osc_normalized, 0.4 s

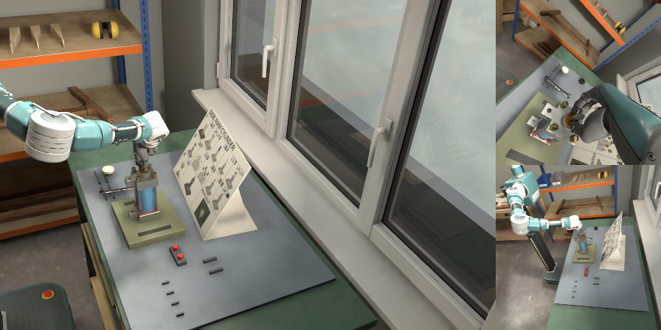R 496 -209 1022, 4 2 -100, -2 100 2, 10, tips 14 33 124, 24 59 125, 6 57 123, -10 42 59, -22 41 54. Base. Camera 209 -1514 1920, 37 74 -56, 91 -41 6

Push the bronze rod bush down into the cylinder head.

[0.018, -0.004, 0.231, 0.003, -0.005, -0.002, 0.86, -0.004, -0.050, 0.016, 0.007, 0.024, 0.007, 0.001, 0.017, 0.010, 0.001, 0.003, -0.007, 0.000, 0.000, 0.000, 0.000, 0.001, 0.001]
